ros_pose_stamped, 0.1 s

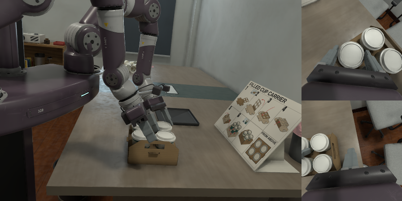R 347 149 153, 51 19 -84, 42 -90 6, 0. L 321 375 96, 60 -23 -76, -35 -94 1, 78. Base. Camera 549 -488 493, -31 90 -31, 93 35 10
right_pose: {position: {x: 0.3471, y: 0.1494, z: 0.1526}, orientation: {x: -0.934, y: -0.216, z: -0.283, w: 0.035}}
right_gripper: {position: 0.0000}
left_pose: {position: {x: 0.3210, y: 0.3747, z: 0.0964}, orientation: {x: 0.925, y: -0.164, z: 0.338, w: 0.064}}
left_gripper: {position: 0.0785}
base: {forward: 0.0000, left: 0.0000, turn_left: 0.000}

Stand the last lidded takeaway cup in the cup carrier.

right_pose: {position: {x: 0.3470, y: 0.1494, z: 0.1527}, orientation: {x: -0.934, y: -0.216, z: -0.283, w: 0.035}}
right_gripper: {position: 0.0400}
left_pose: {position: {x: 0.3208, y: 0.3746, z: 0.0968}, orientation: {x: 0.925, y: -0.164, z: 0.337, w: 0.064}}
left_gripper: {position: 0.0925}
base: {forward: -0.0001, left: 0.0000, turn_left: 0.000}
